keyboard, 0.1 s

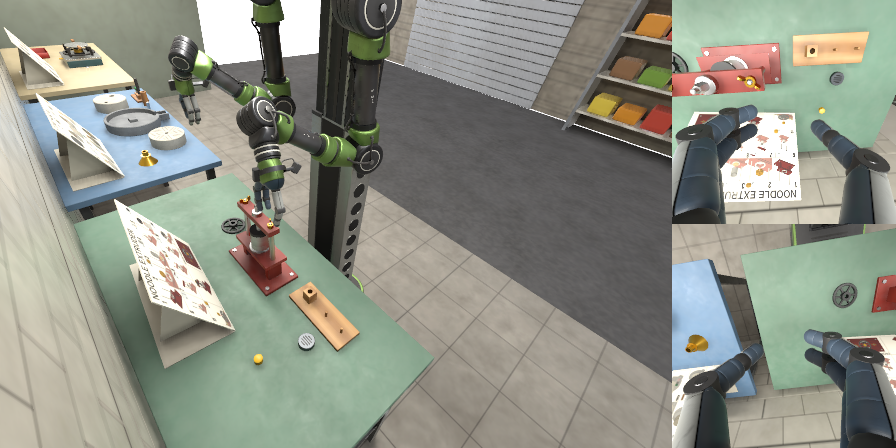R -489 498 1115, 0 100 -1, 63 -1 -78, 45, tips 0 -31 145, 12 30 146, -12 30 146. L -127 522 631, -4 100 -8, 55 -4 -83, 59, tips 0 39 146, 12 -37 146, -12 -37 146. Base. Camera 856, 6 65 75, 100 -9 0

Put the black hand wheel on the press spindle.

R> f4 w24 e5 L> a20 f4 w13 e2 j1
